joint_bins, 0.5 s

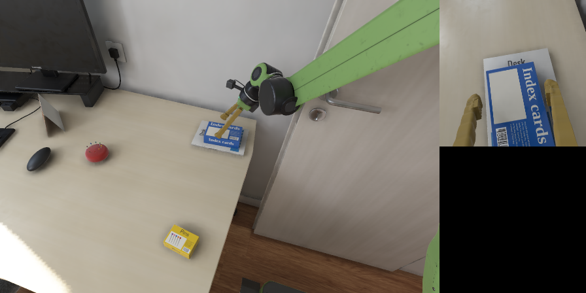R joints -33 32 139 27 76 114, 598 490 817, -4 50 -86, 100 9 0, 96. Torso joints 141. Camera -33 339 1373, 68 16 -72, 29 -96 5

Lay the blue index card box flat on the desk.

128 135 137 129 127 129 255 128
